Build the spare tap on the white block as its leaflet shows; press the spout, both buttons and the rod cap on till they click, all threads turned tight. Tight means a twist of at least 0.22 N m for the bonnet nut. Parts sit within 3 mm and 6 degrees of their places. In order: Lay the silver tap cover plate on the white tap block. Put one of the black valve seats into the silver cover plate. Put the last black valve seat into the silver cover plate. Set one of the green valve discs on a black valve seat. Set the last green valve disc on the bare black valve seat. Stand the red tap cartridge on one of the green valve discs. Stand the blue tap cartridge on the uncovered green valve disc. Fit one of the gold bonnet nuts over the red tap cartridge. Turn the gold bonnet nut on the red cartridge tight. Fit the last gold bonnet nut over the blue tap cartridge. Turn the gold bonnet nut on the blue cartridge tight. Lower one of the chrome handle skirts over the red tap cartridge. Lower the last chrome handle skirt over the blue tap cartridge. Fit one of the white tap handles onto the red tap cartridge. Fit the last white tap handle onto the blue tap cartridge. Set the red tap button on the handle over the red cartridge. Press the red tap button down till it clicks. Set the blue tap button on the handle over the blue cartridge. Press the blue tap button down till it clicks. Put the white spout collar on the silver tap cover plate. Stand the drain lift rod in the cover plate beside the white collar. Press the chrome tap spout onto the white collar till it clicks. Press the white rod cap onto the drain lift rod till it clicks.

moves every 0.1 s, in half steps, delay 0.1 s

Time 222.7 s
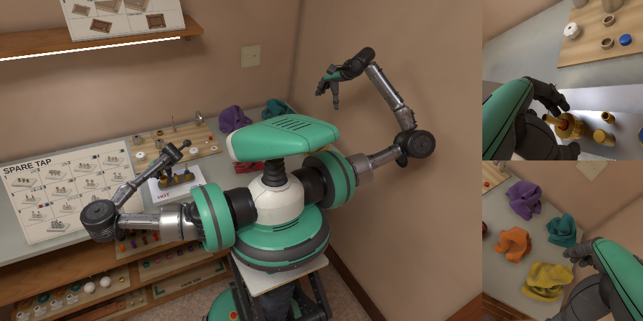C541 R584633495500600500461500592096t515488623i521606624m504606625r487607622l472604602e644641433 L418711464500600500584500446044t515482624i524424625m506424625r490459565l478461559e401664372

Lt500497500i500504500m500504500r500501501
Lt500495500i500505500m500505500
Li500505500m500505500
L500500500t500496500i500505500m500505500
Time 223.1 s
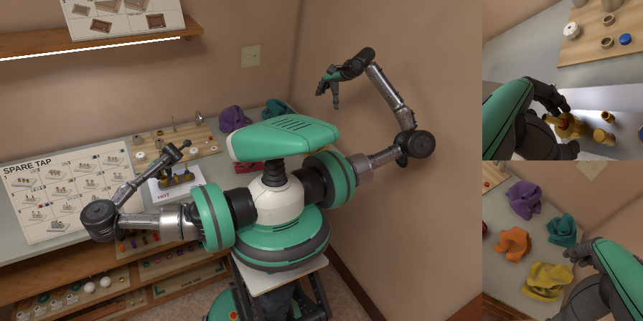C541 R584633495500600500461500592096t515488623i521606624m504606625r487607622l472604602e644641433 L418711464500600500584500446037t515479624i524428625m506428625r490460566l479461559e401664373

Lt500496500i500505500m500505500
Lt500496500i499500500m500501500
Lt500496500i500499500
Lt500492498i499506498m500505498
Lt502479493i499515496m500513495r500500498l500500498
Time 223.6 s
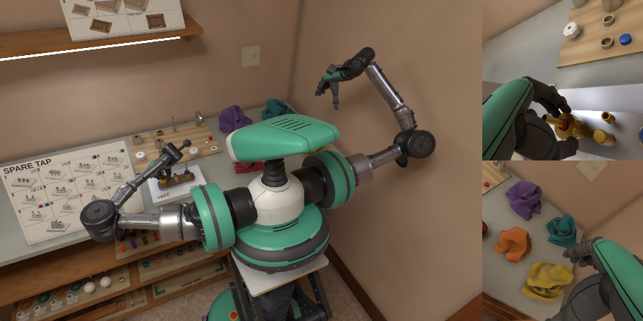C541 R584633495500600500461500592096t515488623i521606624m504606625r487607622l472604602e644642433 L418711464500600500584500446029t515474624i524430625m506431625r490460566l479461559e401664373

Lt503466487i498522494m499520492r500500497
Lt504465485i497522493m499520491l501500497
Lt504464485m499519492r500500497
Lr500500497l501499498
Ll500500498
Li497521493r500500497l500500498
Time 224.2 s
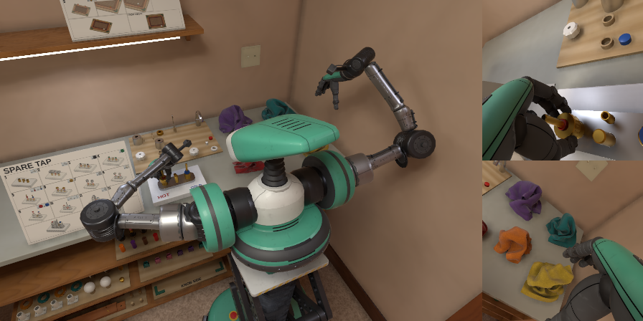C541 R584633495500600500461500592096t515488623i521606624m504606625r487607622l472604602e644642433 L418711464500600500584500446027t515473624i524432625m505432625r490460562l479461556e401664373

L501498498500502500500
L501498498500508500500r500499497l500499498
L501498498500516500500
L501498498500522500500
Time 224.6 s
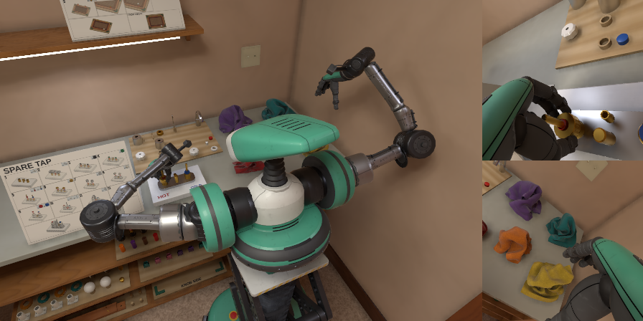C541 R584633495500600500461500592096t515488623i521606624m504606625r487607622l472604602e644642433 L418711464500600500581500441027t516473624i524432625m504433625r490460558l479460553e401664371

L500498500500528500500t502464485r499499498l500499498
L500500500500532500500
L500500500500534500500
L500500500501536498500r500498499l500499499
